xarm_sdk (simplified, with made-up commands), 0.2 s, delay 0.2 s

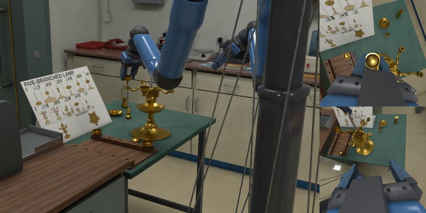R 384 -301 323, 58 40 -71, 56 -83 0, 94. L 632 4 270, 49 -12 -87, -24 -97 0, 40. Base. Camera -761 1187 673, 68 -68 -28, -70 -71 2
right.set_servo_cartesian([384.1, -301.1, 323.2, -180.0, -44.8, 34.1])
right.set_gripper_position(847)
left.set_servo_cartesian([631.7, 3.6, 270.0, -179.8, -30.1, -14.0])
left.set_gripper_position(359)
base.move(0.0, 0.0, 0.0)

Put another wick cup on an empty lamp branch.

right.set_servo_cartesian([384.0, -301.0, 323.3, -180.0, -44.8, 34.1])
left.set_servo_cartesian([631.5, 3.3, 267.3, -179.9, -30.2, -14.1])
left.set_gripper_position(267)
base.move(0.0, -0.1, 0.0)
